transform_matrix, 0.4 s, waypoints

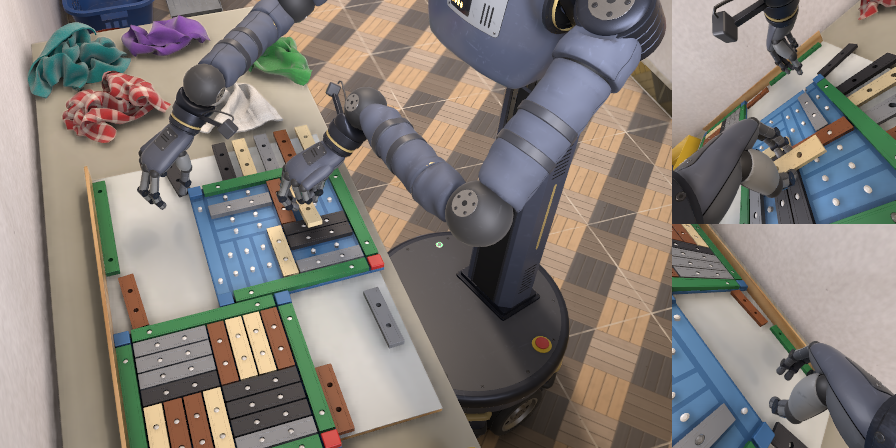R 604 -238 809, 4 1 -100, 100 9 4, 33, tips 15 23 125, 24 71 126, 6 71 126, -10 40 66, -22 39 59. L 408 -83 814, 4 -1 -100, -98 22 -4, 23, tips 15 -28 124, 24 -66 126, 6 -66 125, -11 -43 56, -22 -42 51. Base. Camera 909 758 1810, -38 -56 -74, -83 56 0
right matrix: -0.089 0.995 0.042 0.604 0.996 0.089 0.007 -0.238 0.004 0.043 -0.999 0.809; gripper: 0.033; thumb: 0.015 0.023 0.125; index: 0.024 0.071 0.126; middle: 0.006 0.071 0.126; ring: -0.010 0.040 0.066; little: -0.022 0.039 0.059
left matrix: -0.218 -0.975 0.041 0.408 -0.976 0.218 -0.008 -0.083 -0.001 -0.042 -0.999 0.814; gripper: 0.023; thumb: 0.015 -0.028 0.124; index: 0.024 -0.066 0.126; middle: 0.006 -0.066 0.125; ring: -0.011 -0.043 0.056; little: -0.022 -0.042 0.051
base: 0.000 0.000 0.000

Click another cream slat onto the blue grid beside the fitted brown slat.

right matrix: 0.202 0.976 0.086 0.653 0.979 -0.201 -0.023 -0.274 -0.006 0.089 -0.996 0.797; thumb: 0.015 0.024 0.125; little: -0.021 0.039 0.059
left matrix: -0.255 -0.966 0.052 0.396 -0.967 0.254 -0.017 -0.129 0.004 -0.055 -0.999 0.799; gripper: 0.008; thumb: 0.016 -0.039 0.121; index: 0.023 -0.059 0.124; middle: 0.006 -0.061 0.123; ring: -0.011 -0.043 0.055; little: -0.021 -0.041 0.052
